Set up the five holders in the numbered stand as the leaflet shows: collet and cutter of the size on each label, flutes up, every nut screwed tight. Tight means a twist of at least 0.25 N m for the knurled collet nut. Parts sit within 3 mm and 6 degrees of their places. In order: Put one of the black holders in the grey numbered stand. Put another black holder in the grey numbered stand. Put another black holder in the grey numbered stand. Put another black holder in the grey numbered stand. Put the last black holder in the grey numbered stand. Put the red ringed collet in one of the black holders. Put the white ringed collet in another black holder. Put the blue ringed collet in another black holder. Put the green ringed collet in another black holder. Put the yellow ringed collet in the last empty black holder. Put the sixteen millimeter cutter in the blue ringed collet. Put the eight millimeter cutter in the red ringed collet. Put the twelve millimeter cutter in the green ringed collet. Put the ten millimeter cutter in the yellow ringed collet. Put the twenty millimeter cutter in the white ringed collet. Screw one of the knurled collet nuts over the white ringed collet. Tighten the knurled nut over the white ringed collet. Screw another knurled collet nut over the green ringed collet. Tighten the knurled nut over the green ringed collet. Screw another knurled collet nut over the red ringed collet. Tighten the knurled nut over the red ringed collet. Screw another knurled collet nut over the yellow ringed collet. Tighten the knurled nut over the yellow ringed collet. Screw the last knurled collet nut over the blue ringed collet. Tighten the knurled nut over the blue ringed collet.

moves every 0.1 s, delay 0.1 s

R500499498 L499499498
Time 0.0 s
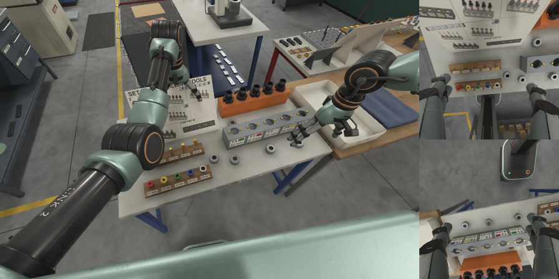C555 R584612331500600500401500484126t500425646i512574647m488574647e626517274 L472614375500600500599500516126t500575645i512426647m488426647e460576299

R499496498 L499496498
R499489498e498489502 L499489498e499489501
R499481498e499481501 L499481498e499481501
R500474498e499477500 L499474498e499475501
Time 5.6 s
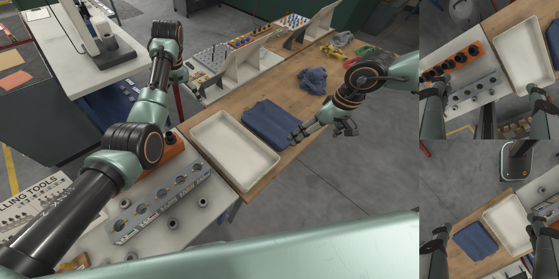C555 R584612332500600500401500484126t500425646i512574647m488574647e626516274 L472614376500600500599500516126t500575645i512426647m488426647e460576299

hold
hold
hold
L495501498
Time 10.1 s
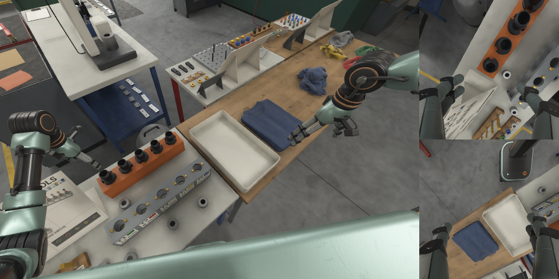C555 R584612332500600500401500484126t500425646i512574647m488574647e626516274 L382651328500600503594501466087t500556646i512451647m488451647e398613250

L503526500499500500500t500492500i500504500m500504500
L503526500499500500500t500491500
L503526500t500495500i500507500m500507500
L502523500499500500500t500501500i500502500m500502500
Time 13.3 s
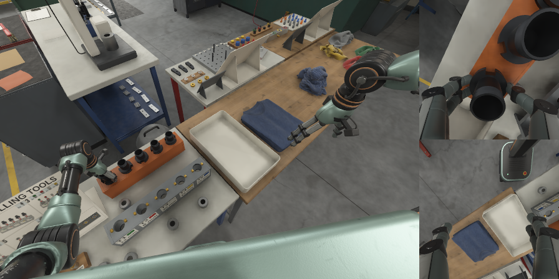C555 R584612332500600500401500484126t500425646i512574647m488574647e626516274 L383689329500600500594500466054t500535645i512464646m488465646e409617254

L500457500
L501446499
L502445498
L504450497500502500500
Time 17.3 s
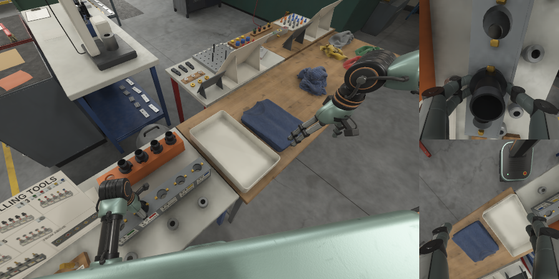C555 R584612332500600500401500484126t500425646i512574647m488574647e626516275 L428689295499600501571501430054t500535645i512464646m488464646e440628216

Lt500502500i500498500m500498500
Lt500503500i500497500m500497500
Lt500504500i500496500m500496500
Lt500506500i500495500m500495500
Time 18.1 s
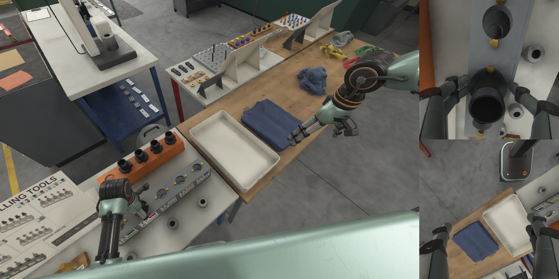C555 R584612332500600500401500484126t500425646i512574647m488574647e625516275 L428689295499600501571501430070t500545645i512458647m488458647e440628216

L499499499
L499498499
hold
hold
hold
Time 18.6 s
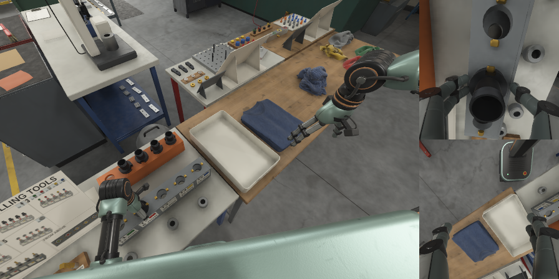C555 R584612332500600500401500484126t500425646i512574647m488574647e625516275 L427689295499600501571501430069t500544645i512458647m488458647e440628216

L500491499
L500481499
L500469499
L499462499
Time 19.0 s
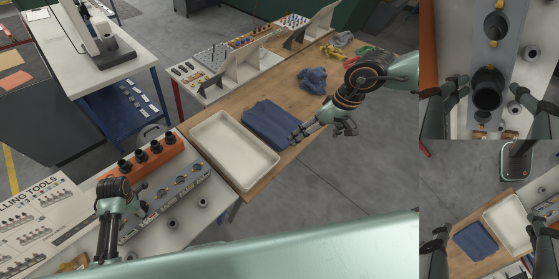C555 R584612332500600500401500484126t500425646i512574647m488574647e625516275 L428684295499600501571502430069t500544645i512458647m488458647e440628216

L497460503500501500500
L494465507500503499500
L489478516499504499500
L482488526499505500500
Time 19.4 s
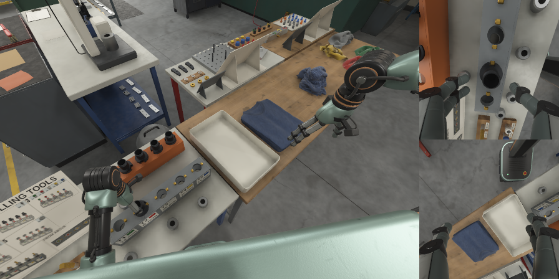C555 R584612332500600500401500484126t500425646i512574647m488574647e625516275 L426669298500600502569502428069t500544645i512458647m488458647e437629219

L477496537499506500500
L473498544500506500500
L471499546500506500500
L470499546500507500500
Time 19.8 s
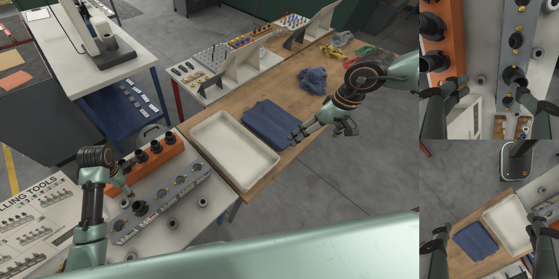C555 R584612332500600500401500484126t500425646i512574647m488574647e626516275 L417667314500600500563500422069t500544645i512458647m488458647e428628234

L472499544500507500500
L474498541501507500500
L478498535501506500500
L481499530501505500500
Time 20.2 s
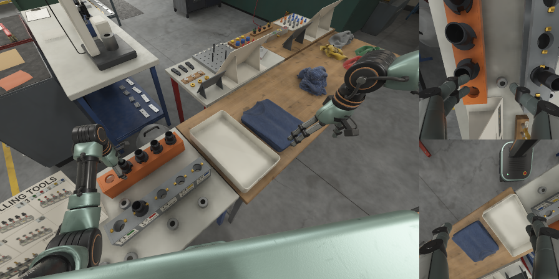C555 R584612332500600500401500484126t500425646i512574647m488574647e626516274 L405667332500600500555500416069t500544645i512458647m488458647e421622253

L485502524501503500500
L489506517501503500500
L494508508
L497507502
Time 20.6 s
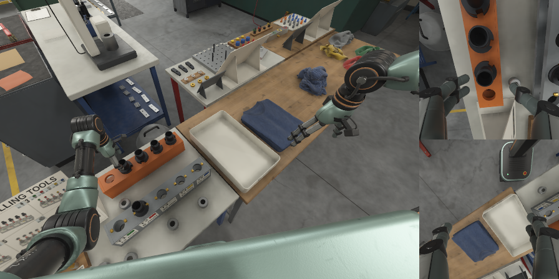C555 R584612332500600500401500484126t500425646i512574647m488574647e626517274 L400669341501600500550500414069t500544645i512458647m488458647e418616263

L499504499
L500501499500500500500
hold
hold
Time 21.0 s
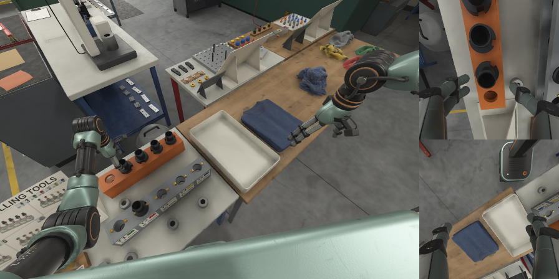C555 R584612332500600500401500484126t500425646i512574647m488574647e626517274 L399671342500600500550500414069t500544645i512458647m488458647e418616265

L498508500
L497517500
L498526500
L499530500
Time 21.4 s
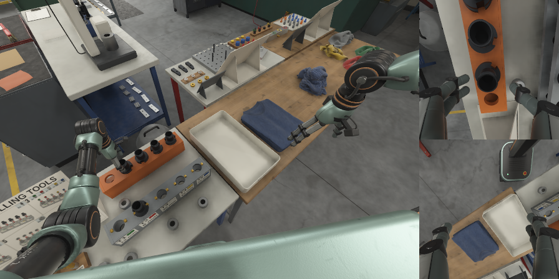C555 R584612332500600500401500484126t500425646i512574647m488574647e626517274 L399676342501600500550499414069t500544645i512458647m488458647e418616265

L500528499
L500523498501500501500t500495500i500504500m500504500
L500515499t500488500i500512500m500512500
L500510498t500499500i500501500m500501500
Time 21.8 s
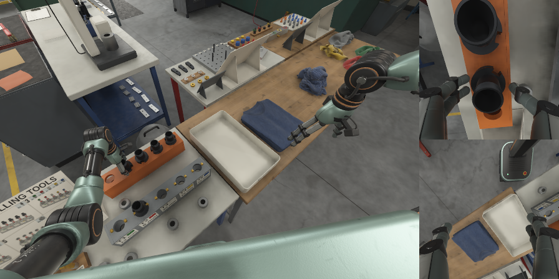C555 R584612332500600500401500484126t500425646i512574647m488574647e626517274 L399687342500600500550500414065t500542645i512460647m488460647e419615266

L500504499t500491499i500507499m500506499
Lt500479495i500515497m500515497
Lt500467490i500526494m500526494
Lt500467489i500527494m500527494
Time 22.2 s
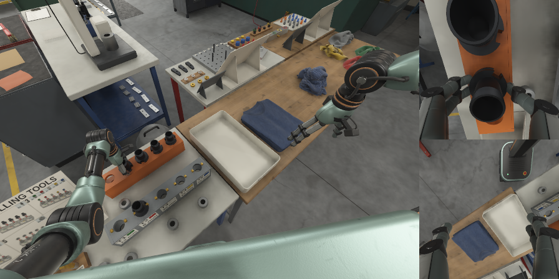C555 R584612332500600500401500484126t500425646i512574647m488574647e626517274 L399689343500600500550500414054t500535645i512464646m488464646e420615267

L499498498t500465487i500530492m500530492
L499492498
L499484498
L500471499
L500458500
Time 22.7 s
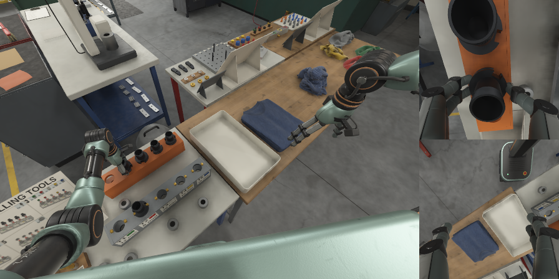C555 R584612331500600500401500484126t500425646i512574647m488574647e627517273 L399687341500600500550500414054t500535645i512464646m488464646e420616265

L500447500
L501446499
L501451497500497500500
L501460492500494500500
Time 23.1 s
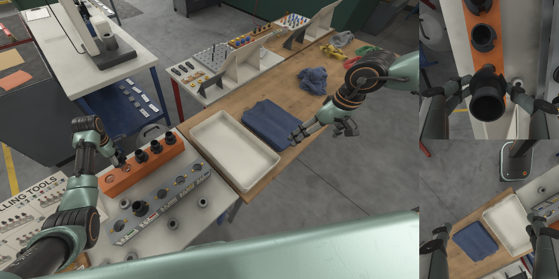C555 R584612331500600500401500484126t500425646i512574647m488574647e626517274 L399668342500600501550501414054t500535645i512464646m488464646e418616264

L502471481500492500500
L504483469500490500500
L506491458499488499500
L507494451500486499500
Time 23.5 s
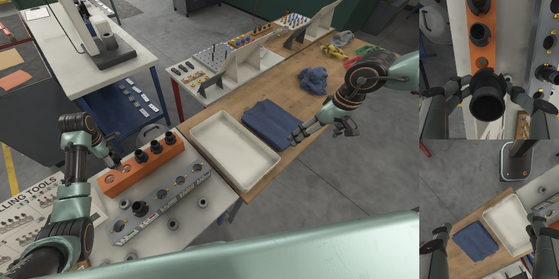C555 R584612331500600500401500484126t500425646i512574647m488574647e627517273 L400659332500600500561501421054t500535645i512464646m488464646e416618257

L508495446500485500500
L509495443500484500500
L509495444500484500500
L509496443499484500500
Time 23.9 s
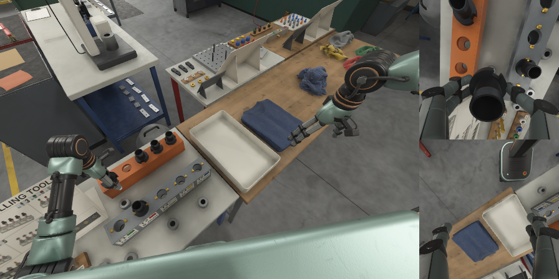C555 R584612331500600500401500484126t500425646i512574647m488574647e626517274 L404659311500600501577500437054t500535645i512464646m488464646e410622237

L508496447499485499500
L508496450500486499500
L507495457500488500500
L506496463500489500500
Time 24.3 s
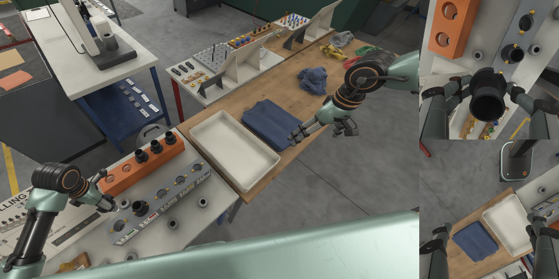C555 R584612332500600500401500484126t500425646i512574647m488574647e626516274 L407659290500600500589500454054t500535645i512464646m488464646e400617215

L505500472500491499500
L504504480500493499500
L502505489
L501504495
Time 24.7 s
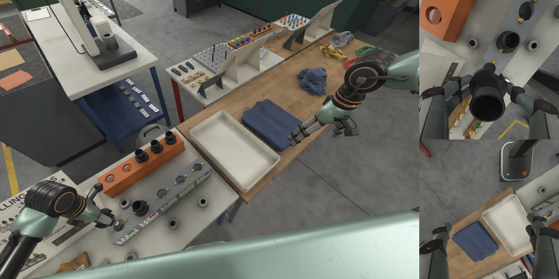C555 R584612332500600500401500484126t500425646i512574647m488574647e626516275 L409661280501600500594500465054t500535645i512464646m488464646e392607202

L501501498500499500500
hold
hold
hold
hold
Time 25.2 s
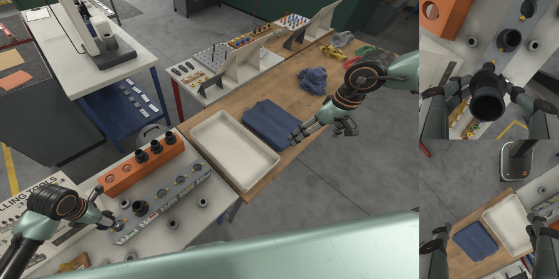C555 R584612332500600500401500484126t500425646i512574647m488574647e626516275 L409662279501600500594499466054t500535645i512464646m488464646e392607201

hold
hold
hold
L501495500
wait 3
L502503499500500501500
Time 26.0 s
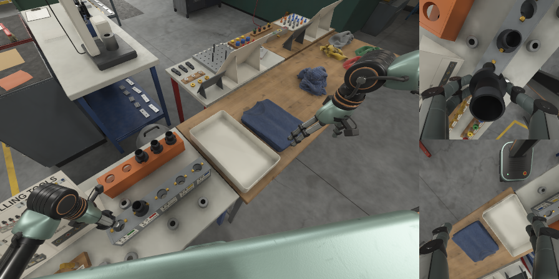C555 R584612332500600500401500484126t500425646i512574647m488574647e626516275 L409662279501600500594499466054t500535645i512464646m488464646e393608201

L502512499
L503523499
L502530498500501501500
L502533498
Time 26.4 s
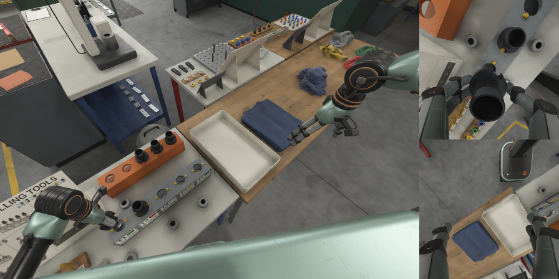C555 R584612332500600500401500484126t500425646i512574647m488574647e626516275 L409668280500600500594500466054t500535645i512464646m488464646e400612201

L501531499501500501500
L500526499
L500518499
L500512499
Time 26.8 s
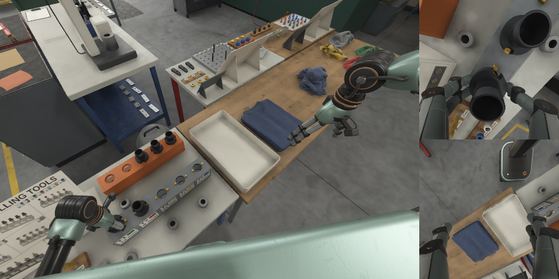C555 R584612332500600500401500484126t500425646i512574647m488574647e626516275 L409683279499600500594501465054t500535645i512464646m488464646e411618200

L501507499
L501504499
L501506499t500473492i500523495m500523495
Lt500491498i500508499m500508499
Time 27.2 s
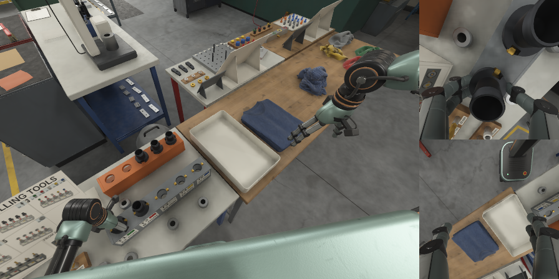C555 R584612332500600500401500484126t500425646i512574647m488574647e626516275 L409689279499600500594501466054t500535645i512464646m488464646e414620200

L500501499t500501500i500499500m500499500
Lt500502500i500498500m500498500
Lt500503500i500497500m500497500
Lt500504500i500496500m500497500
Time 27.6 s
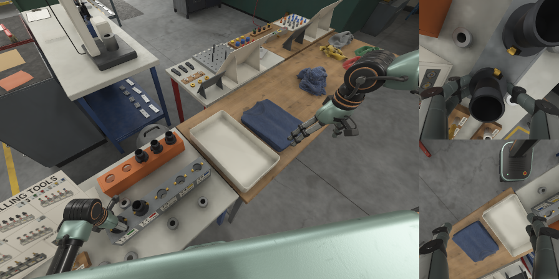C555 R584612332500600500401500484126t500425646i512574647m488574647e625516275 L409689280499600501594502465059t500538645i512462646m488462646e414620201

Lt500506500i500495500m500495500
Lt500507501i500495500m500495500
Lt500506501i500496500m500495500
Li500499500m500497500
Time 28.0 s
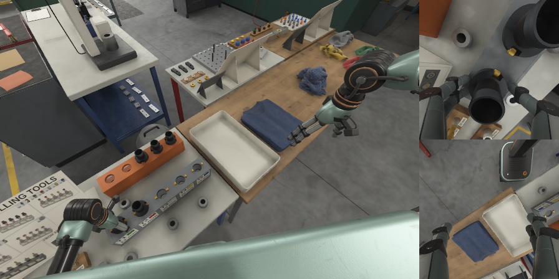C555 R584612332500600500401500484126t500425646i512574647m488574647e625516275 L409689280499600501594501465069t500543645i512457646m488457646e414620201

Li500501500m500501500
L500500499
hold
hold
L500492499t500501500
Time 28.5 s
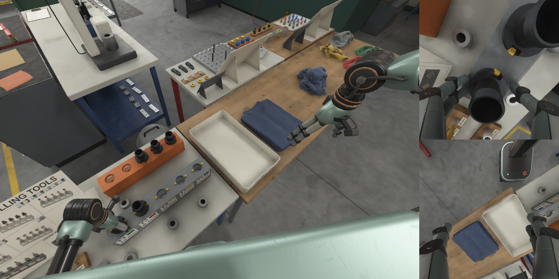C555 R584612332500600500401500484126t500425646i512574647m488574647e625516275 L409689280499600500594501465071t500545646i512457646m488457646e414620201

L500483499
L499472499t500499500
L499464499t500498500
L499463500
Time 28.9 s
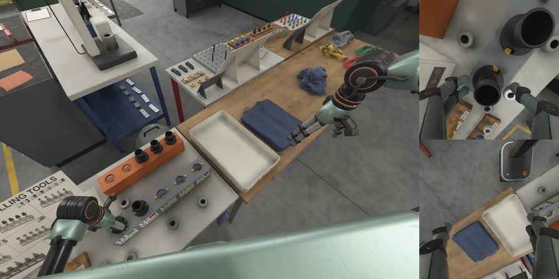C555 R584612332500600500401500484126t500425646i512574647m488574647e625516275 L409681280499600501594501465071t500546646i512457646m488457646e410618200

L498466503500501500500
L494474511
L489483521499501499500
L484493530499502499500
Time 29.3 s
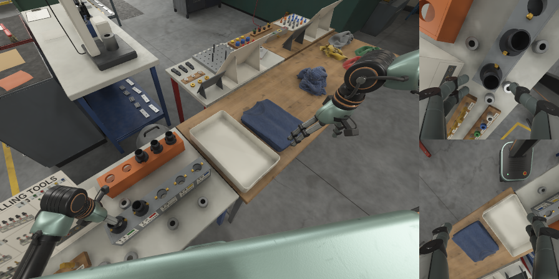C555 R584612332500600500401500484126t500425646i512574647m488574647e626516275 L407669283498600501594502465070t500544646i512457646m488457646e402614202

L481499536
L480501537500502500500
L481500536
L484500531500502500500
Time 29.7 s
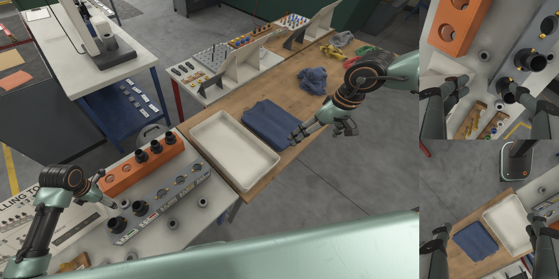C555 R584612332500600500401500484126t500425646i512574647m488574647e626516275 L400668298500600500592500462070t500544646i512457646m488457646e401618217

L486501526
L489505519501501500500
L492508513
L495508507
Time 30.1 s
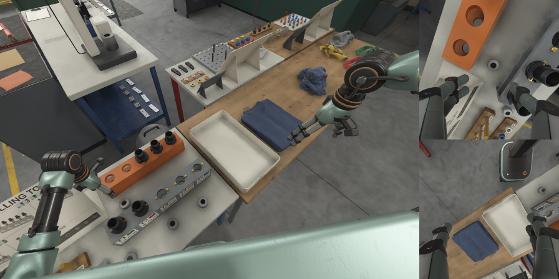C555 R584612332500600500401500484126t500425646i512574647m488574647e626516275 L394670308500600500592500460070t500544646i512457646m488457646e403620229

L498506503
L500504499
hold
hold
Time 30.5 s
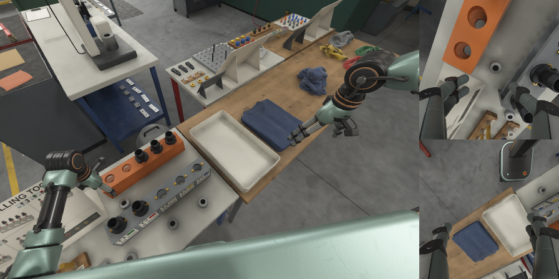C555 R584612332500600500401500484126t500425646i512574647m488574647e626516275 L394673310500600500592500460070t500544646i512457646m488457646e404620231

hold
L499499499
hold
L499499499
L498499499
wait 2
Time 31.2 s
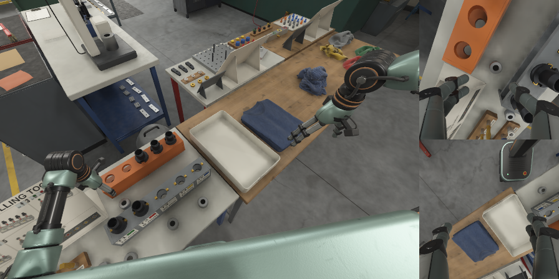C555 R584612332500600500401500484126t500425646i512574647m488574647e626516275 L393672310500600500592500460070t500544646i512457646m488457646e404620231

hold
B500499496
B501496484
B503492468
B504488452
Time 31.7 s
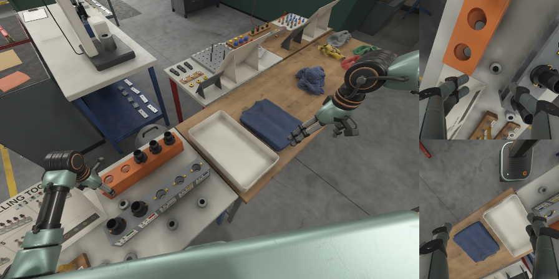C555 R584612332500600500401500484126t500425646i512574647m488574647e627516275 L393673310500600500592500460070t500544646i512457646m488457646e405620231

B505485440
B505483432
B505483429
B505483429
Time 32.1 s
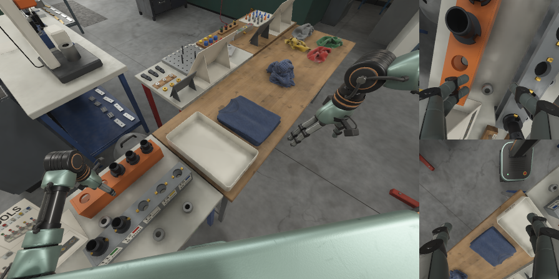C555 R584612332500600500401500484126t500425646i512574647m488574647e628516271 L393673310500600500592500460070t500544646i512457646m488457646e405620233

B505485437
B504487447
B502491463
B501495479
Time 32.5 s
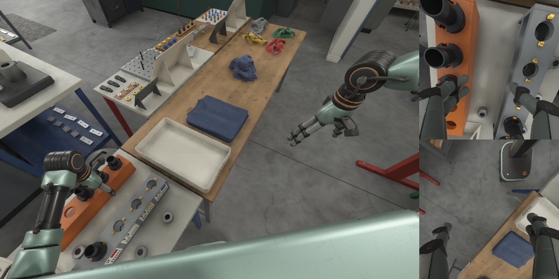C555 R584612332500600500401500484126t500425646i512574647m488574647e625517274 L393672310499600500592500460070t500544646i512457646m488457646e403620231

hold
hold
hold
hold
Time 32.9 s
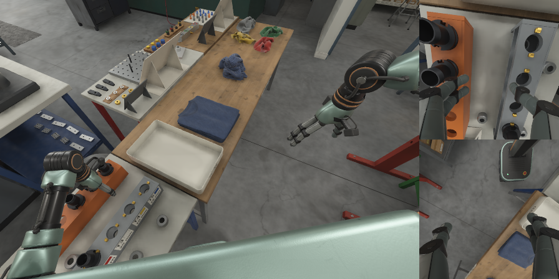C555 R584612332500600500401500484126t500425646i512574647m488574647e625516275 L393672310500600500592500460070t500544646i512457646m488457646e403620231

hold
hold
hold
hold
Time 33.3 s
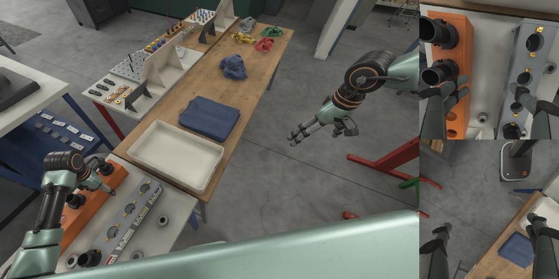C555 R584612332500600500401500484126t500425646i512574647m488574647e626516275 L393672310500600500592500460070t500544646i512457646m488457646e404620231

hold
L495498506500499500500
L491497515
L486494527500497500500
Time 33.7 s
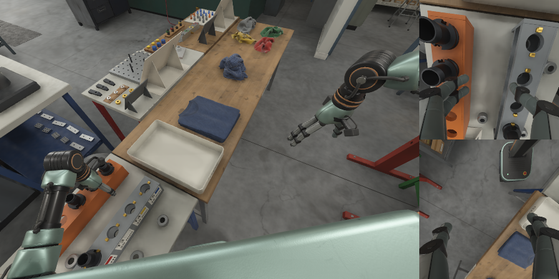C555 R584612332500600500401500484126t500425646i512574647m488574647e626516275 L392672312500600500592500461070t500544646i512457646m488457646e404620235

L482493534500496500500
L479492539500496500500
L479492538500496500500
L480492535501497500500
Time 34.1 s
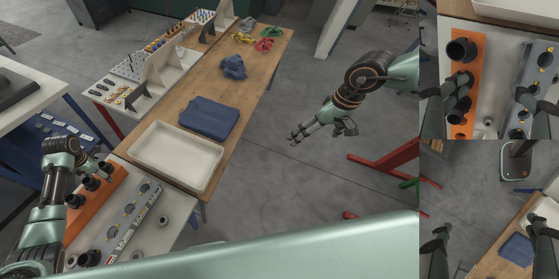C555 R584612332500600500401500484126t500425646i512574647m488574647e626516275 L385670324500600499594500465070t500544646i512457646m488457646e404617247

L483494530501497500500
L487499523
L491503516501498501500
L495506508
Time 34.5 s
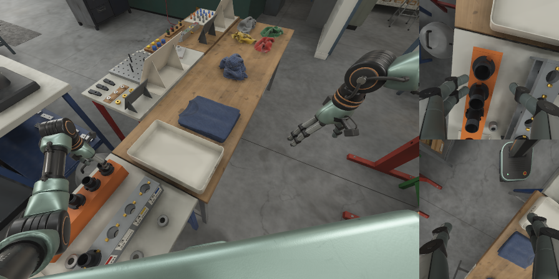C555 R584612332500600500401500484126t500425646i512574647m488574647e626517274 L378669338501600500595499469070t500544646i512457646m488457646e405610264

L498506503
hold
hold
L499499499500499500500
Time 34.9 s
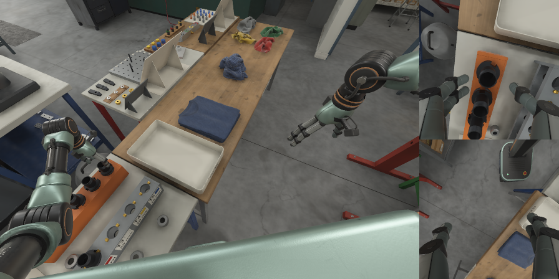C555 R584612332500600500401500484126t500425646i512574647m488574647e626517274 L377671340500600500595500470070t500544646i512457646m488457646e405610265

hold
L500499499500500500500
L500501499
L500508499
